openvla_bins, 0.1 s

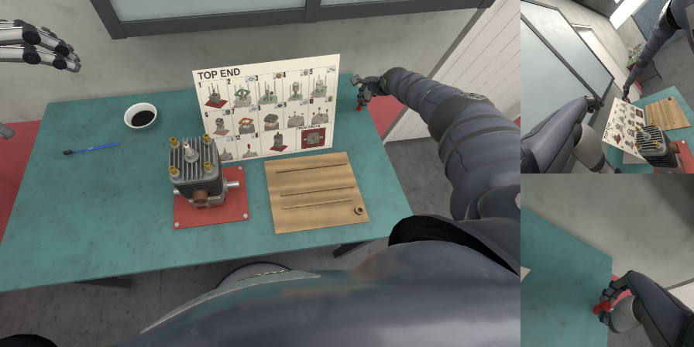R 377 -266 912, 0 45 89, 12 -89 45, 11, tips 15 32 124, 24 57 125, 6 60 125, -10 42 56, -22 41 51. L -294 -99 330, 36 21 91, -78 60 17, 96, tips 15 23 117, 21 -116 117, 4 -117 119, -12 -118 115, -28 -114 94. Base. Head -16 63. Camera 731, 0 -45 -89

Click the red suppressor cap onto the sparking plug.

128 126 123 128 128 126 0 128 128 128 128 128 128 128 128 128 128 128 128 128 128 128 128 128 128 128 128 128 255 128 128 128 128 128 128 128 128 128 128 128 128 128 128 128 128 128 128 128 128
